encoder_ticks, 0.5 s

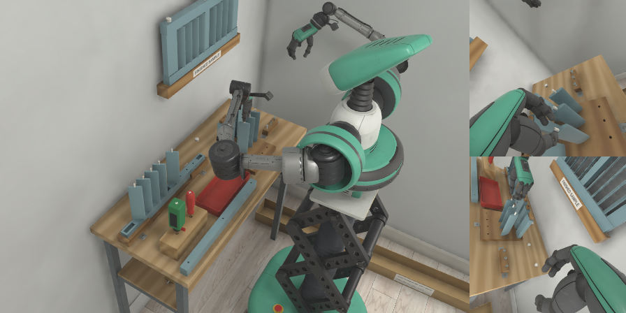R joints 101 97 -84 93 117 -79 -49, 398 -480 319, 0 0 -100, 70 72 0, 37, tips 14 21 124, 24 73 125, 6 74 126, -10 40 66, -22 39 60. L joints 79 22 -78 97 76 -61 3, 445 -100 213, 0 0 -100, -34 94 0, 17, tips 15 -31 125, 23 -63 125, 6 -63 125, -10 -40 67, -22 -39 60. Torso joints 329. Base. Camera -171 1174 1291, 33 -66 -68, -86 -50 6
3196,3146,1093,3105,3383,1147,1494,37,14,21,124,24,73,125,6,74,126,-10,40,66,-22,39,60,2947,2302,1158,3151,2918,1356,2077,17,15,-31,125,23,-63,125,6,-63,125,-10,-40,67,-22,-39,60,329,0,0,2048

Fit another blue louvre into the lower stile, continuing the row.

3195,3146,1093,3104,3383,1147,1494,38,14,21,124,24,73,125,6,74,126,-10,40,66,-21,39,60,2932,2304,1146,3154,2888,1372,2093,17,15,-32,125,23,-63,125,6,-63,125,-10,-40,67,-21,-39,60,329,0,0,2048
